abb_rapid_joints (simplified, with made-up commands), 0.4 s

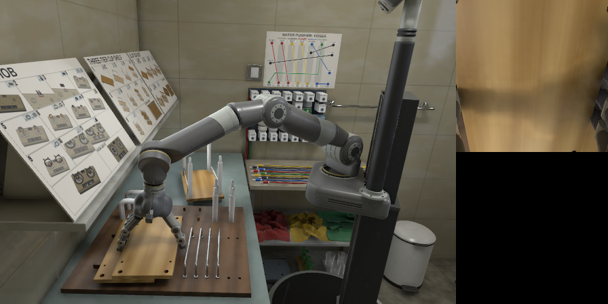R joints -47 59 2 53 -24 75 4, 571 549 56, 7 3 -100, 91 41 8, 152, tips 0 -93 175, 30 88 178, 0 88 177, -30 88 177. Torso joints 693. Camera 68 1226 647, 34 -88 -33, -93 -37 3
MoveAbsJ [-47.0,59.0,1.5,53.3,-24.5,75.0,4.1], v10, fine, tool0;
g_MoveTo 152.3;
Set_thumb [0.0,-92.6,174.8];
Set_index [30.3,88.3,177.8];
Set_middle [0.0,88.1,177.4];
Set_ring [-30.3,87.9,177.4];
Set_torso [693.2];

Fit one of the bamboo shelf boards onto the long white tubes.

MoveAbsJ [-47.0,58.0,1.5,53.7,-24.6,75.9,3.7], v30, fine, tool0;
g_MoveTo 140.6;
Set_thumb [0.0,-60.6,183.8];
Set_index [30.3,73.3,182.8];
Set_middle [0.0,72.1,182.4];
Set_ring [-30.3,70.9,182.4];
